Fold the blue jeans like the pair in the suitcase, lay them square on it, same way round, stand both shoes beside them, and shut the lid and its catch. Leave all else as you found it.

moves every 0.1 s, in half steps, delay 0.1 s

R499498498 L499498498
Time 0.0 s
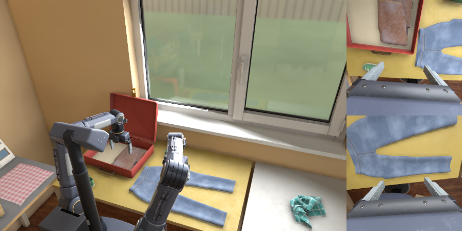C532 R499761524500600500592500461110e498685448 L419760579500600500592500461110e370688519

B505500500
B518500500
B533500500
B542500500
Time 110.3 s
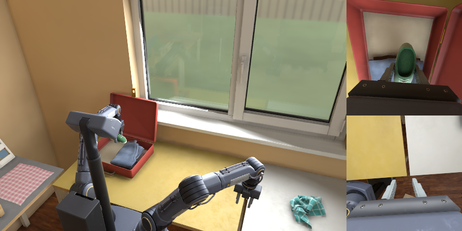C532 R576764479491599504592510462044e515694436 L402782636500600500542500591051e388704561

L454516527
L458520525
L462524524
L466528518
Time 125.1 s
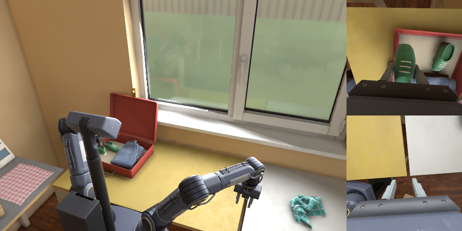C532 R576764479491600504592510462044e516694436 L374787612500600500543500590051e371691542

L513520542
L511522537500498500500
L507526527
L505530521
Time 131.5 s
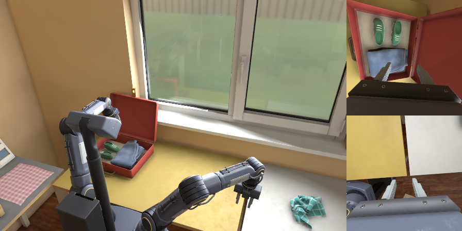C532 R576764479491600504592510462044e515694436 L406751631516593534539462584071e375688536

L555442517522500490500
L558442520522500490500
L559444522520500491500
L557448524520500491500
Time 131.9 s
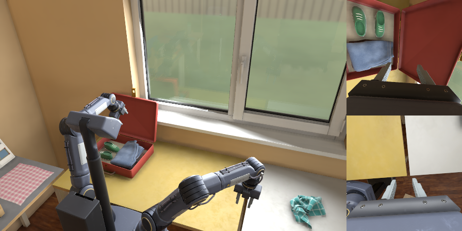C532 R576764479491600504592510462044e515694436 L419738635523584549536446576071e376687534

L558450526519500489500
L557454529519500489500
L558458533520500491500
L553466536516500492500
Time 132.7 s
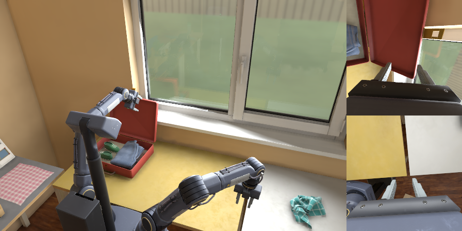C532 R576764479491600504592510462044e515694436 L442723650531569566529427562071e388690541

L523504541
L518518538
L515530537
L515536537
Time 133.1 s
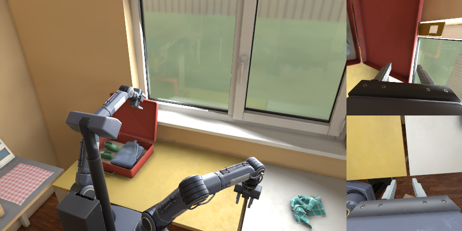C532 R576764479491600504592510462044e515694436 L448726659531569566529427562071e395696549

L514534535
L507522521
hold
hold
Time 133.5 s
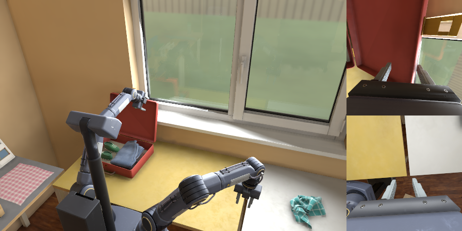C532 R576764479491599504592510462044e515694436 L451732665531568566529427562071e400701556

hold
hold
hold
L500502506
L504504511
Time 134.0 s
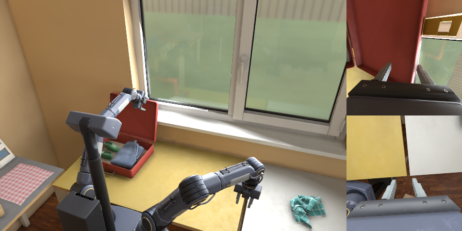C532 R576764479491599504592510462044e515694436 L450732665531568566529427562071e399701556

L505510515
L505514515
L505512513
L503508509500500500496
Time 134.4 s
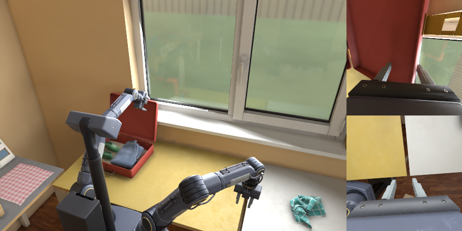C532 R576764479491599504592510462044e515694436 L452734669531568566529427562071e402705559

hold
L498500501
hold
hold
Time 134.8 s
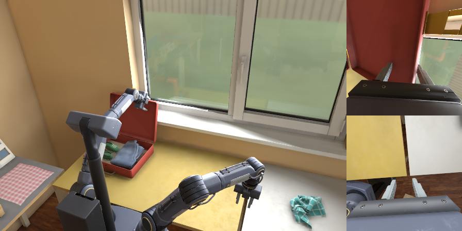C532 R576764479491599504592510462044e515694436 L453735670531568566529427562067e403706560

L497498499
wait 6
L496498499
hold
hold
hold
L497500497
L496498495500500500493
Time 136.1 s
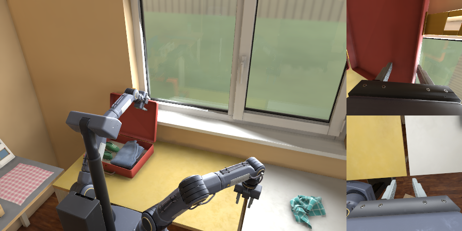C532 R576764479491599504592510462044e515694436 L452735670531568566529427562067e403707561

L495494491
L493490486500500500486
L489484481498500501500
L487488475496500501486
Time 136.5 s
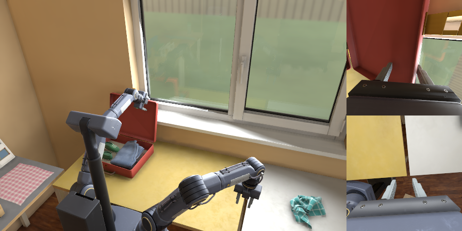C532 R576764479491599504592510462044e515694436 L452734669531568566529427562059e402705559

L484490472496500501500
L482492468494500502500
L488496479
hold
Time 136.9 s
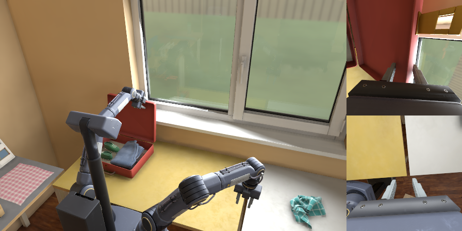C532 R576764479491599504592510462044e515694436 L449730663530570565530428563046e399700555

hold
hold
L488494479496500501494
L479488459494500502489
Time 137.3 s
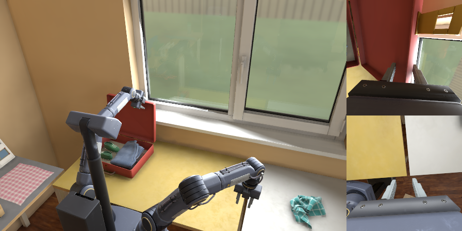C532 R576764479491599504592510462044e515694436 L449730662530570564530429564046e398699554

L473486446494500502500
L471486442496500501490
L469496441494500502500
L469500441
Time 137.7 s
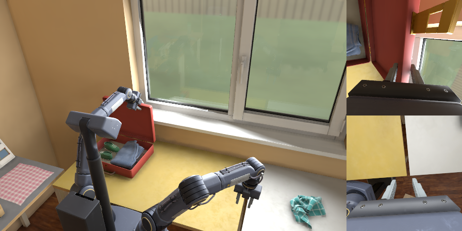C532 R576764479491599504592510462044e515694436 L443727650529573562531432566035e392693545

L468504439
L470506438
L471508440
L471510442500500500500
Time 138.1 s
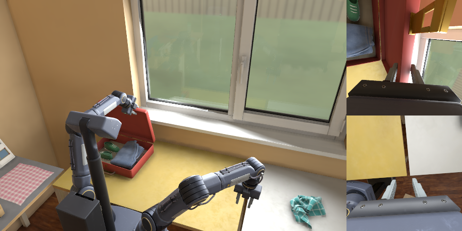C532 R576764479491599504592510462044e516694436 L437728638529574561531432567035e383686534

L471514442
L472518444
L472520444502500499500
L473522446
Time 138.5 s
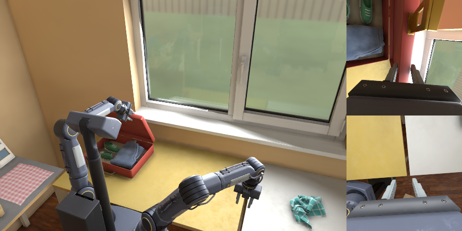C532 R576764479491599504592510462044e516694436 L432732625529573562531432567035e374684525

L473524446501500497500
L474528450503500497500
L474532450506500498500
L476532451506500498500
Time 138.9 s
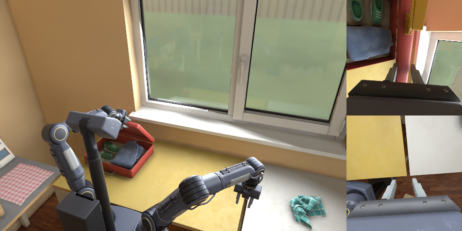C532 R576764479491599504592510462044e516694436 L426738614530571564530430565035e363684516

L477534453
L479534459504500499500
L487522475
L494506489
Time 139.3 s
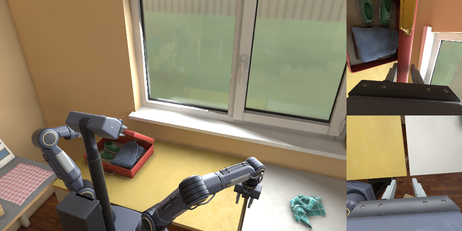C532 R576764479491599504592510462044e516694436 L422746605531568566529427562036e353686510

hold
hold
L493514487501502497503
L487530475503502497505
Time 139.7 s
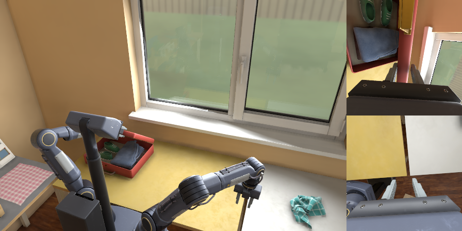C532 R576764479491600504592510462044e516694436 L422746604531568566529427562035e352686510

L483540470506500498500
L483546470506500498508
L485550469504500499500
L483550470504500499500
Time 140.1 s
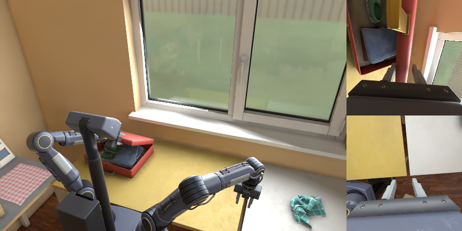C532 R576764479491599504592510462044e516694436 L419756598532565569528424559044e349688507

L486550473504500499500
L488548477503500497500
L493530486e513494495
L497510492500500500503e514492493
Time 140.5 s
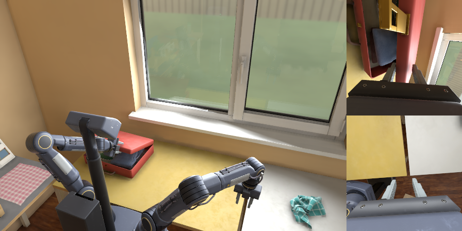C532 R576764479491600504592510462044e516694436 L416766592533563570527422557044e349688505

Le513494493
hold
Le513494493
hold
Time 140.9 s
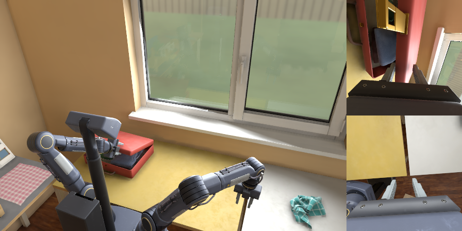C532 R576764479491600504592510462044e516694436 L416767592533563570527422557047e351686504

Le514494493
hold
Le514496493
hold
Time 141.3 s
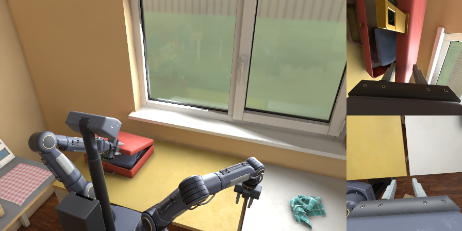C532 R576764479491600504592510462044e516694436 L416767592533563570527423557047e354685502

Le516494492
hold
Le518494491
Le522494490
